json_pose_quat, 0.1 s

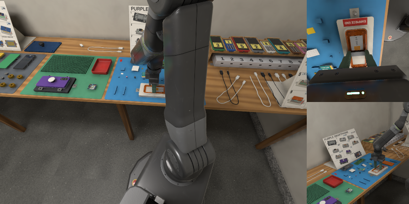R 335 283 33, 0 0 -100, -90 -44 0, 40. Base. Camera -106 38 597, 51 29 -81, 50 -87 0
{"arm": {"position": [0.335, 0.283, 0.033], "rotation": [0.000, -0.847, 0.531, 0.000], "gripper": 0.040}, "base": [0.000, 0.000, 0.000]}

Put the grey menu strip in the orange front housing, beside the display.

{"arm": {"position": [0.335, 0.281, 0.032], "rotation": [0.000, -0.845, 0.535, -0.001], "gripper": 0.039}}
